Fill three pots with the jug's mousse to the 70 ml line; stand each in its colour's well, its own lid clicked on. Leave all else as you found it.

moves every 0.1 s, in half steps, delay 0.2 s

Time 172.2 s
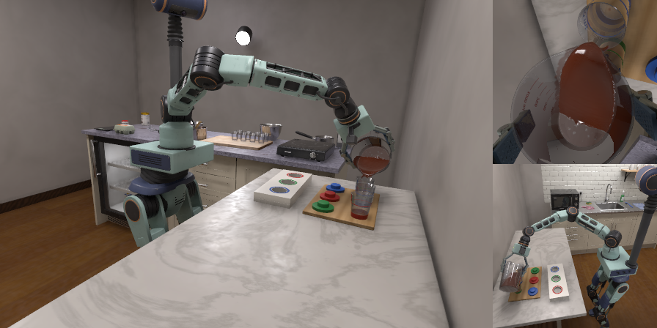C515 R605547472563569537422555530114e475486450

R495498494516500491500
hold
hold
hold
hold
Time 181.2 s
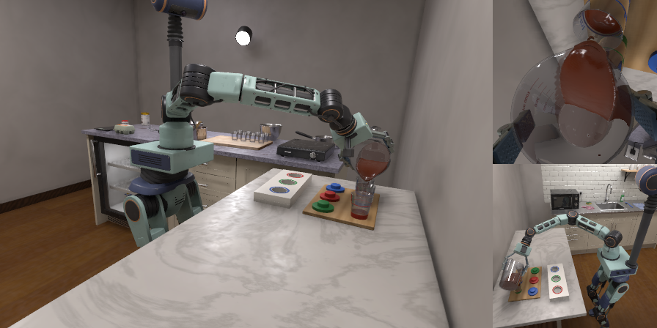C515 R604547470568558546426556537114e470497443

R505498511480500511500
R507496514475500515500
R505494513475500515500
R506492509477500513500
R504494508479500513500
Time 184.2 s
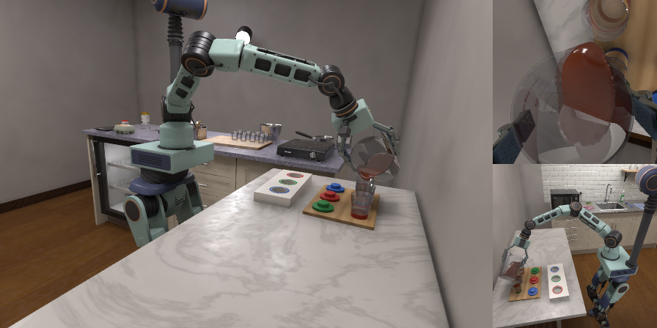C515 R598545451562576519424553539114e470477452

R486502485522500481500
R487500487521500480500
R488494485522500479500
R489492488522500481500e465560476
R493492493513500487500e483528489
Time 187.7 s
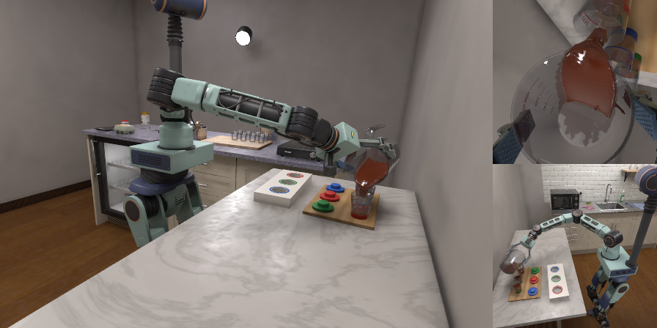C515 R592545443582540541443557559114e451501436

hold
hold
hold
hold
hold
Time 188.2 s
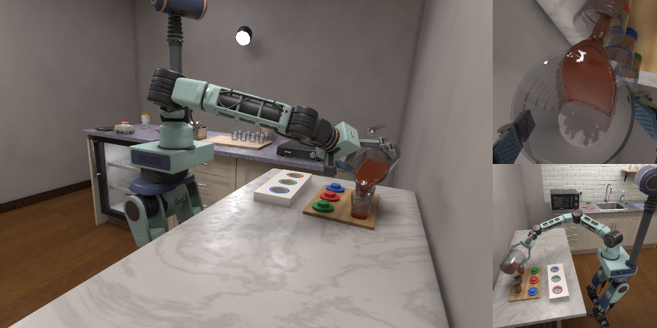C515 R592545444582540541442557559114e451501436

hold
hold
hold
hold
hold
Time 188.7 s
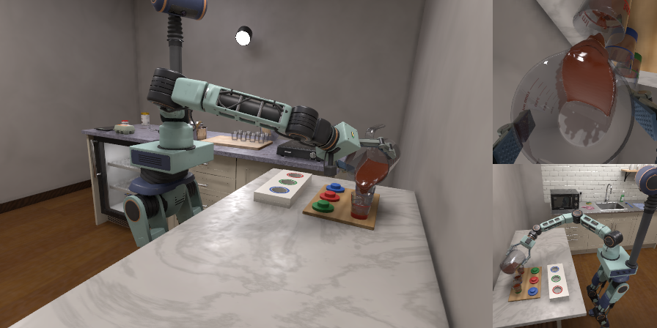C515 R592545444582540541442557559114e451501436

R499500502499500502500
R501500503496500502500
hold
hold
hold
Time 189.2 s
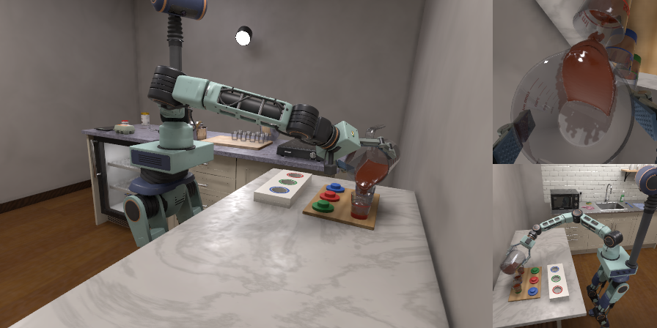C515 R592545444581542540442557558114e452500437

hold
R500498500500500500500
hold
hold
hold
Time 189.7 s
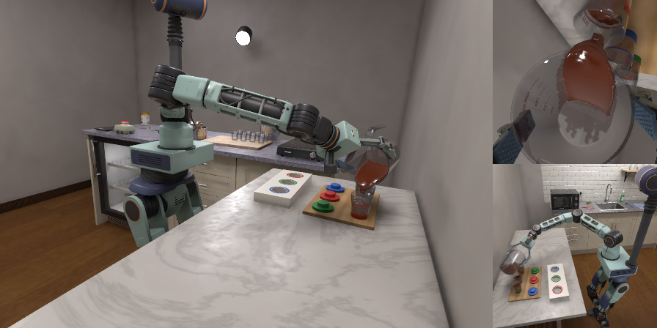C515 R592545444581542540442557558114e452499437

hold
hold
hold
hold
hold
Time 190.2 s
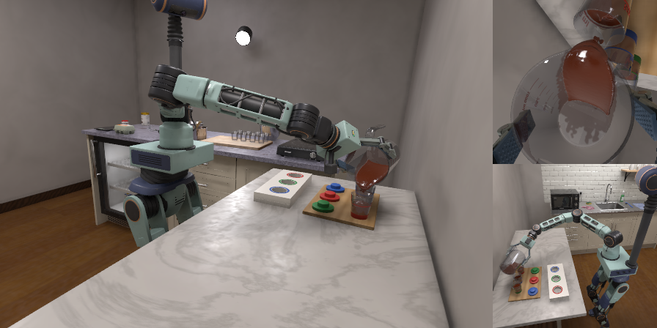C515 R592545444581542540442557558114e452499437

hold
hold
R504506508490500510500
R510510514479500520500
R515506517475500522500
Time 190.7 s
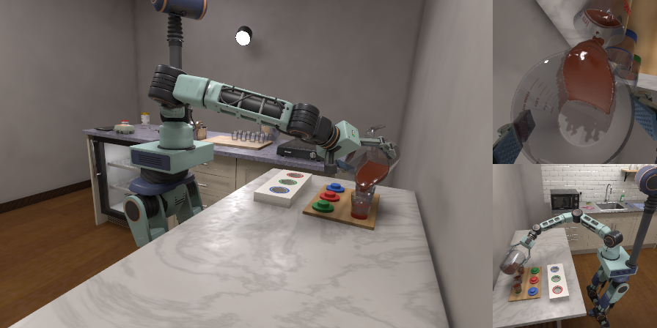C515 R592546444581543540441557557114e452499437

R513502513475500522500
R509498511475500522500
R508496510477500520500
R505496506485500512500
hold
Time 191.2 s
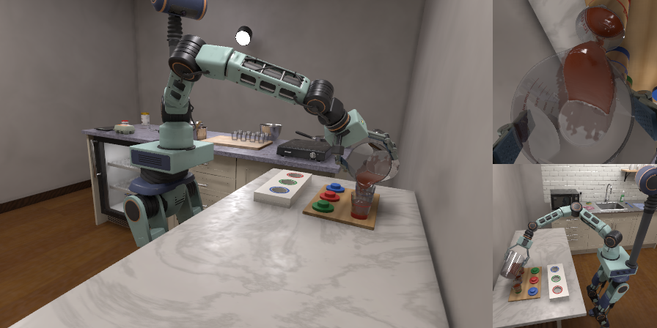C515 R596547448569567527429555544114e463480447

hold
hold
hold
hold
hold
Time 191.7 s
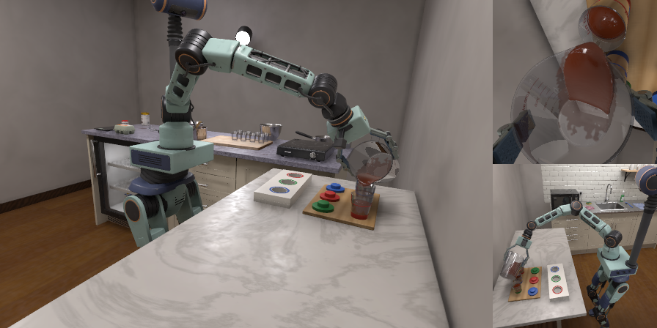C515 R596547448566571524427554542114e467476451

hold
hold
hold
hold
R502480504490500510500
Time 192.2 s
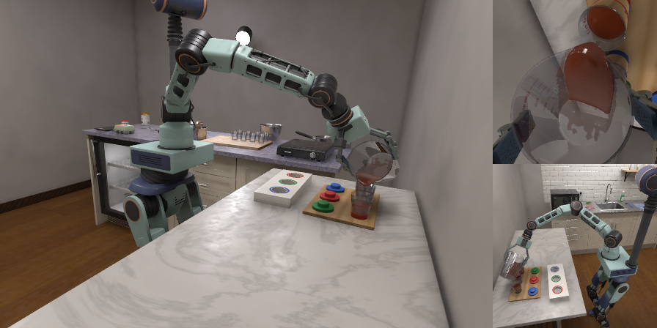C515 R596547448566571524427554542114e467476451

R503462507480500518500
R502450511474498521500
R495456507472496520500e528460548
R482466498472490517500e511476527
R472478495474484514500e496486509
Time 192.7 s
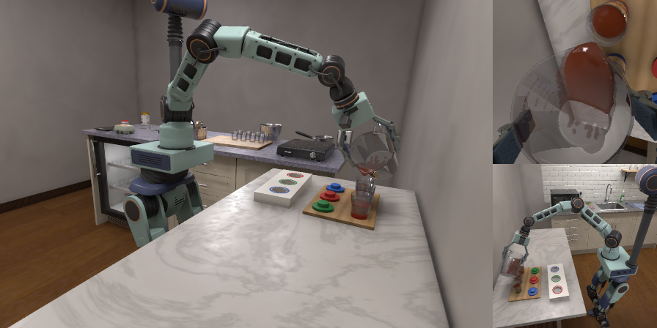C515 R596540450556582513420550533114e473467460

R462490491475478512500e484490499
R456500490477474509500e475492490
R453504487478474507500e468490490
R451506486478472507500
R450506488478472507500
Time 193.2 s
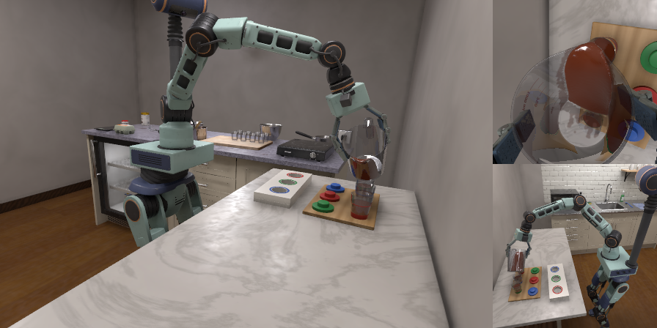C515 R587537447545589501411545505114e471463463

R450508488478472507500
R450506488479472505500
R451506486481472506500
R449508487480472508500
R449508487479472505500
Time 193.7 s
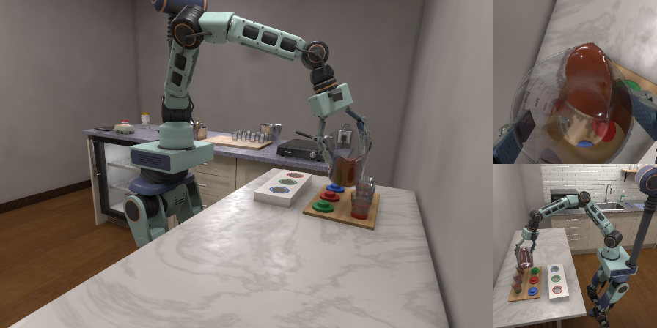C515 R573539444541591493412537472114e461458463

R449510487481470504500
R447510486481470504500
R447510486482470502500
R445510484483470500500
R442512485484470502500
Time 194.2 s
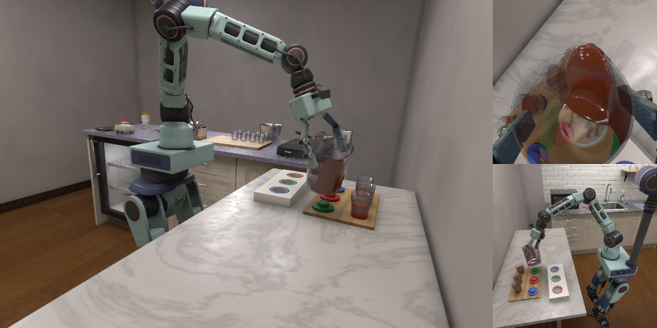C515 R559542440540591486423525442114e450453463

R442512485484468502500
R442514485484468499500e438498499
R441514484486468495500e435502499
R441516484488468497500e427514489
R441516484491466496500e421530478
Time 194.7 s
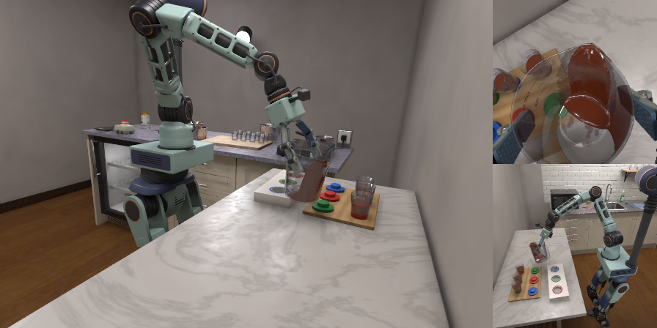C515 R544546435546588484445514418114e434452463

R441516484489466495500e415542476
R439516483489466495500
R440516486490466493500
R440518486490466493500
R441524484492468494500
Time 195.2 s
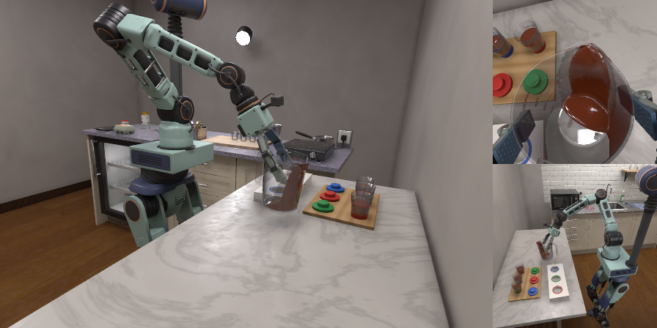C515 R527550431554584492475507403114e412461458

R444530486492468497500
R462534491494476498500
R479534495498486499500
R492526497500494500500
R497516498
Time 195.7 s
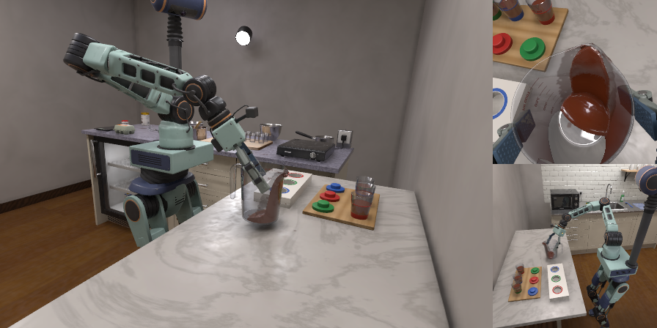C515 R514558428559581502502501400114e392481453

R500506500
hold
hold
hold
R499498502498500499500
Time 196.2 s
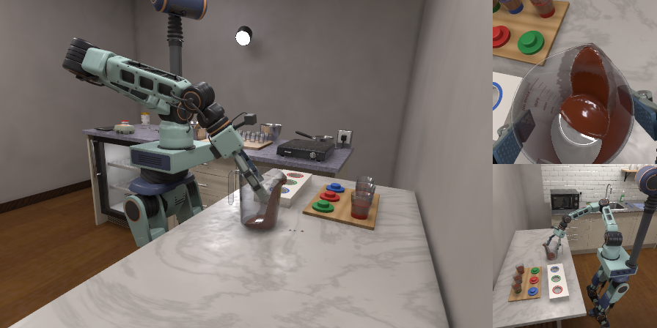C515 R513561428559581503504501400114e391484452

R500500500498500499523
hold
hold
R499500502
hold
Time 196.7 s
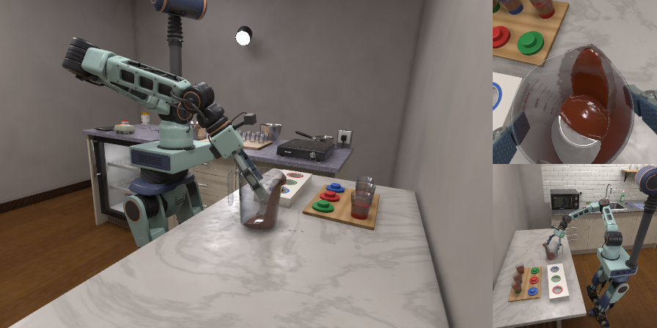C515 R513561428559581502504500400131e391484452

hold
hold
hold
hold
R501502498
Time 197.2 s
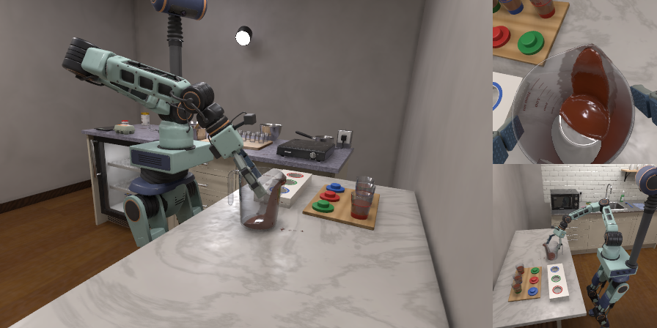C515 R513561428559581502504500400138e391484452

hold
hold
hold
R483476500
R467452499
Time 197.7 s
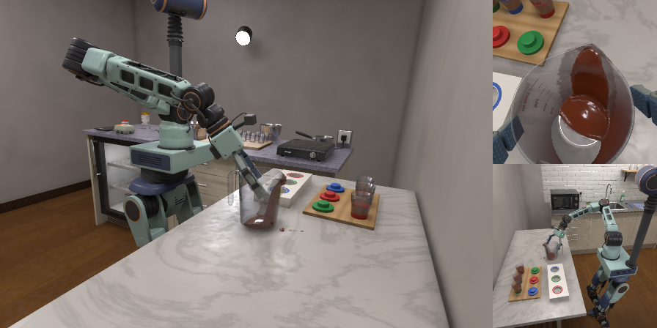C515 R513562428559581502504500400138e391484452

R461430500500502500500
R474424502501504503489e477476530
R525446510501508503500e522462507
R579478515501512503484
R607500517501512506500
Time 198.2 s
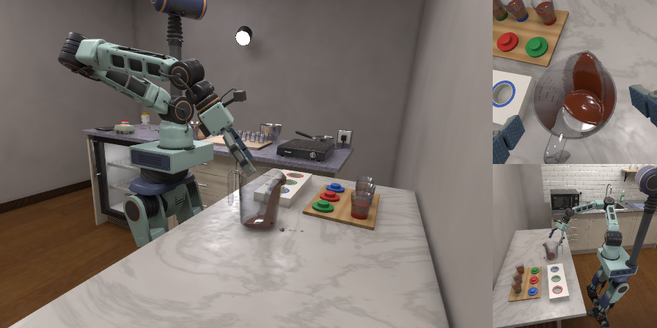C515 R507546428558581500501500400132e384480459

R607504517501512506492
R605506516501514503500
R604508515499514502490
R605510516499514502500
R602512517501512503490
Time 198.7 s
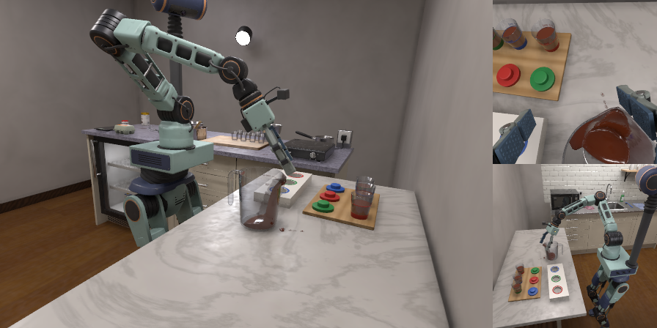C515 R534546432554584494489501401110e410465455

R602512517501512503500e613494497
R605514516499514504490e613502502
R604516515499514504500e612510506
R599516514499512502495e605516509
R583514513499510502500e587516511
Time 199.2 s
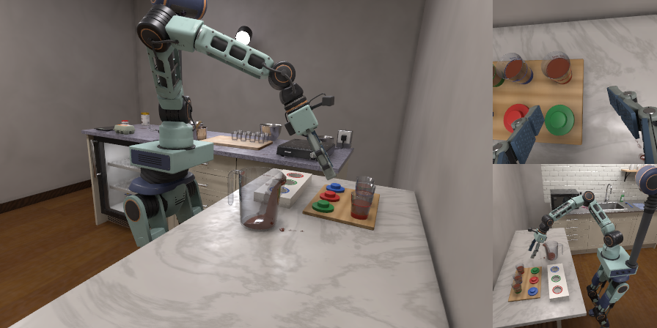C515 R562550437550586488477500403089e442462454

R561510510499508502500
R531504504
hold
hold
hold
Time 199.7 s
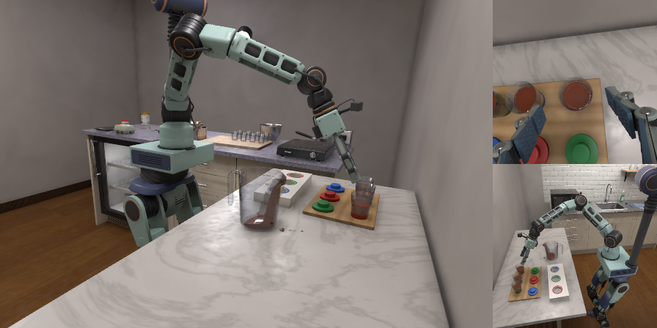C515 R579552439547587485470500405086e462466456

R508518498
R516538494500500500497
R522552493
R523556494500500500493
R522548493
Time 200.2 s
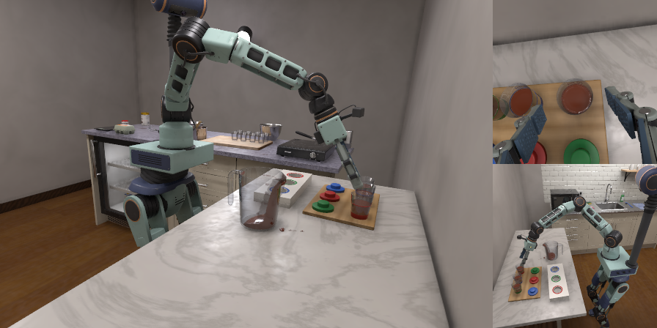C515 R581557438547587485470500405083e464468455

R519540494500500500494
R514534493
R514528497
R508516498
hold
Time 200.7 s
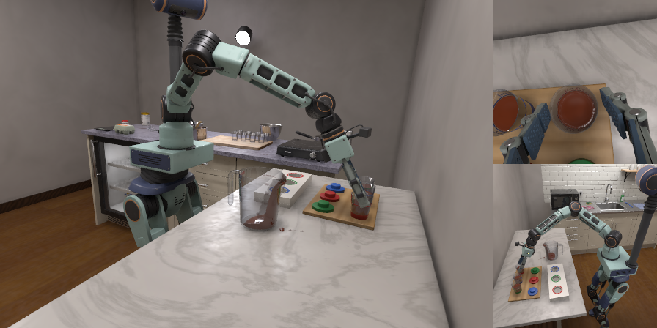C515 R586569437547587485470500404072e471476453

hold
R500500500500500500484
hold
hold
R499500502
